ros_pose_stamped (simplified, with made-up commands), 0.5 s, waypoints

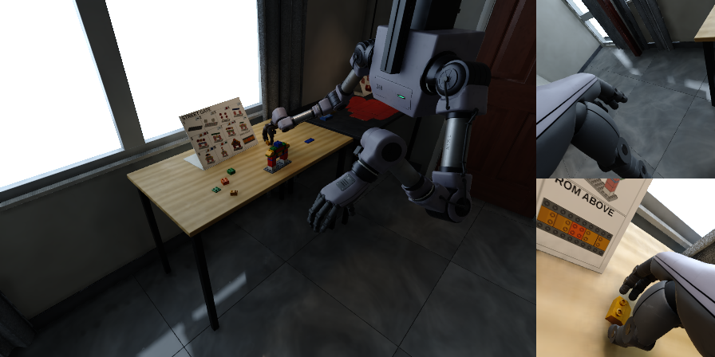R 340 -672 22, 0 0 -100, 24 -97 0, 46, tips 15 18 124, 23 79 125, 5 78 125, -11 40 66, -27 38 59. L 460 340 288, 0 0 -100, -100 0 0, 96, tips 15 12 123, 26 -105 124, 5 -106 125, -16 -106 122, -40 -102 103. Base. Camera 777 843 789, -23 -80 -55, -96 28 -1
right_pose: {position: {x: 0.3401, y: -0.6716, z: 0.0222}, orientation: {x: -0.993, y: -0.122, z: 0.002, w: 0.000}}
right_gripper: {position: 0.0458}
right_thumb: {thumb_x: 0.0153, thumb_y: 0.0177, thumb_z: 0.1240}
right_index: {index_x: 0.0234, index_y: 0.0787, index_z: 0.1254}
right_middle: {middle_x: 0.0050, middle_y: 0.0785, middle_z: 0.1248}
right_ring: {ring_x: -0.0113, ring_y: 0.0398, ring_z: 0.0657}
right_little: {little_x: -0.0271, little_y: 0.0380, little_z: 0.0592}
left_pose: {position: {x: 0.4600, y: 0.3404, z: 0.2879}, orientation: {x: -0.707, y: 0.707, z: 0.000, w: 0.000}}
left_gripper: {position: 0.0960}
left_thumb: {thumb_x: 0.0150, thumb_y: 0.0120, thumb_z: 0.1231}
left_index: {index_x: 0.0259, index_y: -0.1054, index_z: 0.1244}
left_middle: {middle_x: 0.0050, middle_y: -0.1062, middle_z: 0.1253}
left_ring: {ring_x: -0.0161, ring_y: -0.1063, ring_z: 0.1217}
left_little: {little_x: -0.0397, little_y: -0.1020, little_z: 0.1032}
base: {forward: 0.0000, left: 0.0000, turn_left: 0.000}

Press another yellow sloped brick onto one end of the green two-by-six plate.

right_pose: {position: {x: 0.3401, y: -0.6719, z: 0.0178}, orientation: {x: -0.992, y: -0.125, z: 0.002, w: -0.001}}
right_gripper: {position: 0.0131}
right_thumb: {thumb_x: 0.0153, thumb_y: 0.0323, thumb_z: 0.1245}
right_index: {index_x: 0.0217, index_y: 0.0612, index_z: 0.1255}
right_middle: {middle_x: 0.0050, middle_y: 0.0609, middle_z: 0.1253}
right_ring: {ring_x: -0.0114, ring_y: 0.0398, ring_z: 0.0658}
right_little: {little_x: -0.0273, little_y: 0.0380, little_z: 0.0586}
left_pose: {position: {x: 0.4601, y: 0.3399, z: 0.2885}, orientation: {x: -0.707, y: 0.707, z: -0.001, w: 0.000}}
base: {forward: 0.0003, left: -0.0001, turn_left: 0.000}
